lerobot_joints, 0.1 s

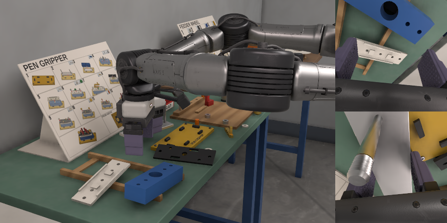R joints 95 13 -112 63 104 -73 -5, 648 -80 56, 1 0 -100, -79 61 -1, 56. L joints 101 38 -105 85 99 -83 45, 601 232 139, 0 0 -100, 0 100 0, 94. Torso joints 286. Base. Camera 379 1118 518, 16 -93 -32, -99 -17 0
{"right_j1.pos": 94.6, "right_j2.pos": 13.0, "right_j3.pos": -111.9, "right_j4.pos": 63.1, "right_j5.pos": 103.5, "right_j6.pos": -73.5, "right_j7.pos": -5.2, "right_grip.pos": 59, "left_j1.pos": 100.9, "left_j2.pos": 37.7, "left_j3.pos": -104.7, "left_j4.pos": 84.5, "left_j5.pos": 99.5, "left_j6.pos": -83.0, "left_j7.pos": 45.1, "left_grip.pos": 100, "t1.pos": 286.2, "forward.pos": 0.0, "left.pos": 0.0, "turn_left.pos": 0.0}

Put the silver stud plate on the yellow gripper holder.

{"right_j1.pos": 97.6, "right_j2.pos": 20.1, "right_j3.pos": -113.9, "right_j4.pos": 78.8, "right_j5.pos": 101.5, "right_j6.pos": -70.8, "right_j7.pos": -5.8, "right_grip.pos": 50, "left_j1.pos": 101.0, "left_j2.pos": 37.7, "left_j3.pos": -104.6, "left_j4.pos": 84.6, "left_j5.pos": 99.5, "left_j6.pos": -83.1, "left_j7.pos": 45.1, "left_grip.pos": 100, "t1.pos": 285.7, "forward.pos": 0.0, "left.pos": 0.1, "turn_left.pos": 0.0}
